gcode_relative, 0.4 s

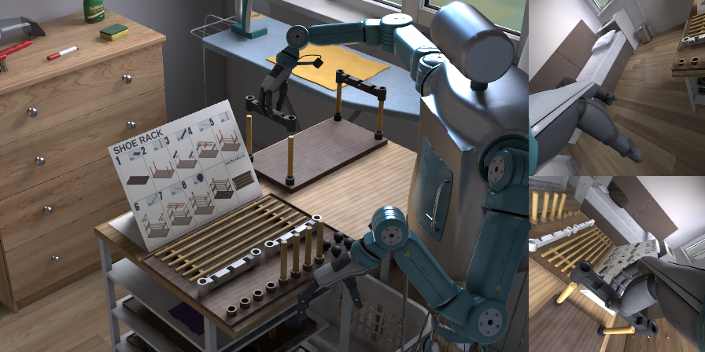R 399 -558 240, 0 0 -100, 85 53 0, 14, tips 15 32 124, 24 61 125, 6 61 126. L 444 310 234, 0 0 -100, -100 0 0, 96, tips 15 12 123, 21 -106 124, 4 -106 125. Base. Camera 811 1602 1362, -15 -84 -52, -98 17 0

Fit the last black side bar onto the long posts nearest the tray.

T1 G91 G1 X-1.9 Y-5.1 Z-10.2 A0.1 B-0.1 C0.7 S0.0
T1 M100 (thumb) -1.2 0.1 0.1
